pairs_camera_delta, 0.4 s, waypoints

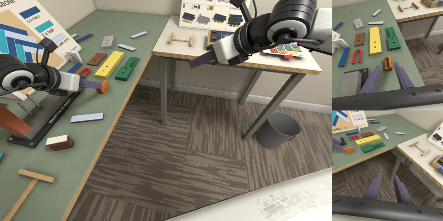R 108 -163 497, -42 -2 91, 82 -45 36, 40. L -281 -101 572, 19 -8 98, 96 21 -17, 46. Base. Camera 451, 0 -63 -78

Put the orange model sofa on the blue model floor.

R: position x=+0 y=+0 z=+0 | L: position x=+12 y=-4 z=+58 | base forward=+0 left=+0 turn_left=+0.0
